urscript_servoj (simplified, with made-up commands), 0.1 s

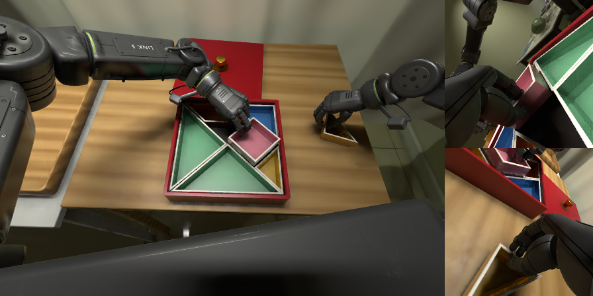R joints 107 92 -124 118 107 -47 -47, 388 -331 925, -1 -2 -100, 49 87 -2, 7, tips 13 29 104, 20 49 105, 5 48 105, -9 34 55, -18 33 50. L joints 93 9 -119 76 -7 65 57, 391 -101 952, -26 -41 -87, 77 46 -44, 0, tips 13 -33 103, 19 -46 105, 5 -47 104, -9 -36 47, -18 -35 43. Torso joints 737. Base. Head -9 62. Camera 117 -12 1387, 46 -7 -88, -16 -99 0
right: servoj([1.8671, 1.6073, -2.1672, 2.0537, 1.8724, -0.8237, -0.8205])
right: rq_move(232)
right: set_thumb([0.013, 0.029, 0.104])
right: set_index([0.020, 0.049, 0.105])
right: set_middle([0.005, 0.048, 0.105])
right: set_ring([-0.009, 0.034, 0.055])
right: set_little([-0.018, 0.033, 0.050])
left: servoj([1.6173, 0.1510, -2.0854, 1.3322, -0.1138, 1.1285, 0.9960])
left: rq_move(254)
left: set_thumb([0.013, -0.033, 0.103])
left: set_index([0.019, -0.046, 0.105])
left: set_middle([0.005, -0.047, 0.104])
left: set_ring([-0.009, -0.036, 0.047])
left: set_little([-0.018, -0.035, 0.043])
set_torso([0.737])
set_base([0.000, 0.000, 0.0000])
set_head([-0.1566, 1.0804])

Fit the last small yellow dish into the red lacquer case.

right: servoj([1.8656, 1.6047, -2.1682, 2.0514, 1.8731, -0.8203, -0.8219])
right: rq_move(255)
right: set_thumb([0.013, 0.037, 0.102])
right: set_index([0.020, 0.045, 0.104])
right: set_middle([0.005, 0.044, 0.103])
right: set_ring([-0.009, 0.034, 0.054])
right: set_little([-0.018, 0.033, 0.049])
left: servoj([1.5904, 0.1443, -2.0923, 1.3154, -0.1254, 1.1235, 0.9803])
left: rq_move(255)
left: set_thumb([0.015, -0.045, 0.099])
left: set_index([0.018, -0.039, 0.102])
left: set_middle([0.005, -0.040, 0.101])
left: set_little([-0.018, -0.034, 0.043])
set_base([0.000, 0.000, -0.0001])
set_head([-0.1596, 1.0799])
